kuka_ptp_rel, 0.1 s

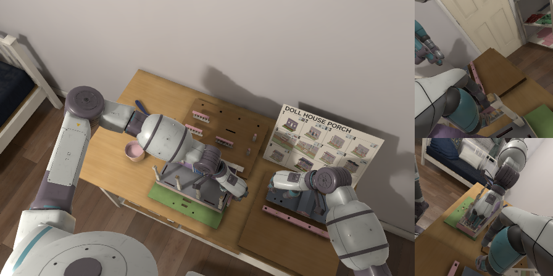R joints 51 75 -44 113 109 -70 -55, 514 -341 264, 0 0 -100, 11 99 0, 11, tips 22 36 153, 23 80 155, 9 55 93. L joints 99 20 -114 108 82 -30 -8, 491 -173 142, 7 0 -100, 11 99 0, 5, tips 21 -45 152, 33 -70 154, 9 -70 154. Torso joints 554. Base. Camera 79 -208 1441, 42 15 -89, 32 -95 0

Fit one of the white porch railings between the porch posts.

R: PTP_REL {A1 -0.01, A2 -0.01, A3 -0.01, A4 -0.06, A5 0.02, A6 -0.01, A7 -0.05}
R: GRIP(11.1)
L: PTP_REL {A1 -0.30, A2 0.07, A3 -0.17, A4 -0.17, A5 -0.22, A6 0.07, A7 -0.40}
L: GRIP(0.0)
